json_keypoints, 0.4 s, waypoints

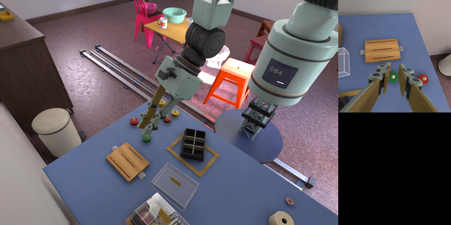R 795 -217 80, 55 -16 -82, -27 -96 0, 22. Camera 1066 104 588, -54 -44 -72, -68 73 6
{"arm": {"points": [728.1, -197.7, 177.6, 800.3, -196.6, 79.5, 788.7, -237.0, 79.6]}}

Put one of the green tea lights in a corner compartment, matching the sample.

{"arm": {"points": [729.8, -199.1, 145.6, 801.9, -197.3, 47.5, 790.8, -237.9, 47.5]}}
